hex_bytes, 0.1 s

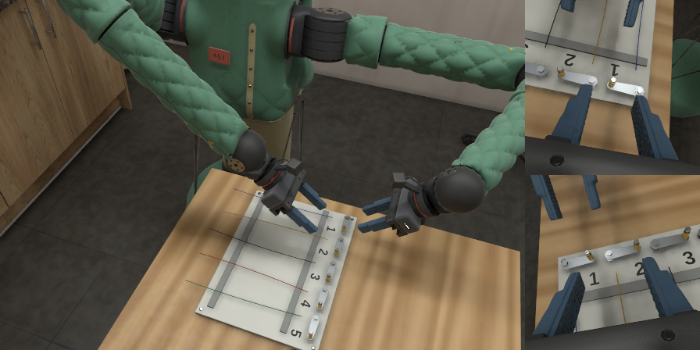R 120 797 661, 72 64 -27, -36 0 -93, 59. L 231 799 654, -66 71 24, 34 0 94, 40. Base. Camera 1679, 1 71 70, 100 -1 0

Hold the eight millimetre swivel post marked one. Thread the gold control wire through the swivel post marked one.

7827FD812800800800C257F380186A800800800BD2800800800
